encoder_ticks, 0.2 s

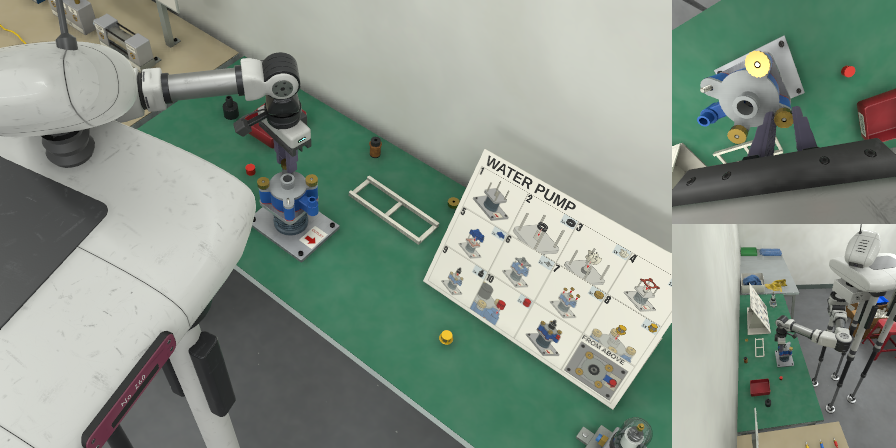R joints -65 93 88 119 87 91 -31, 663 45 144, -1 1 -100, 39 92 1, 23. Torso joints 665. Base. Camera -206 -543 1250, 55 30 -78, 47 -88 -1
1306,3101,3051,3400,3036,3085,1696,23,665,0,0,2048

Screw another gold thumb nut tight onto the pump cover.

1307,3095,3045,3398,3038,3094,2038,17,664,0,0,2048
